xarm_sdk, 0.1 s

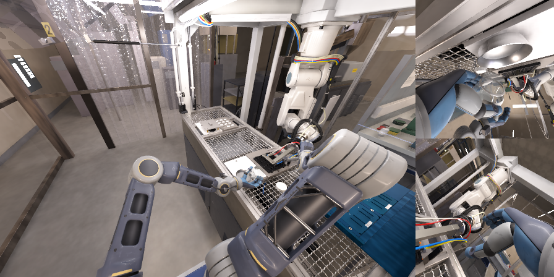R 455 -726 190, 38 -55 -74, 43 -61 67, 66, tips 13 0 104, 18 78 105, 4 79 105, -10 79 102. L 490 -469 103, 30 -90 33, 50 44 75, 55, tips 13 -7 104, 17 -74 105, 3 -75 105, -10 -74 102. Camera 142 -38 659, 75 -35 -56, -42 -91 0
right.set_servo_cartesian([454.6, -725.5, 189.8, 138.1, 0.2, 35.0])
right.set_gripper_position(697)
right.move_thumb(12.9, -0.1, 104.2)
right.move_index(17.6, 78.5, 105.1)
right.move_middle(3.5, 78.7, 105.3)
right.move_ring(-10.2, 79.0, 102.1)
left.set_servo_cartesian([489.9, -468.7, 103.2, 66.4, 35.2, 4.3])
left.set_gripper_position(582)
left.move_thumb(12.8, -6.6, 104.2)
left.move_index(17.3, -73.8, 105.1)
left.move_middle(3.2, -75.0, 105.1)
left.move_ring(-10.2, -73.6, 102.0)

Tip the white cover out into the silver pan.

right.set_servo_cartesian([454.7, -725.0, 189.6, 138.1, 0.1, 35.0])
right.set_gripper_position(701)
right.move_thumb(12.8, 0.3, 105.0)
right.move_index(17.7, 79.4, 105.3)
right.move_middle(3.5, 79.3, 105.7)
right.move_ring(-10.1, 79.2, 102.1)
left.set_servo_cartesian([498.8, -468.2, 101.7, 66.0, 42.9, 5.1])
left.set_gripper_position(424)
left.move_thumb(14.6, -51.6, 90.3)
left.move_index(17.3, -46.4, 100.3)
left.move_middle(4.4, -61.0, 103.2)
left.move_ring(-9.5, -65.9, 101.6)
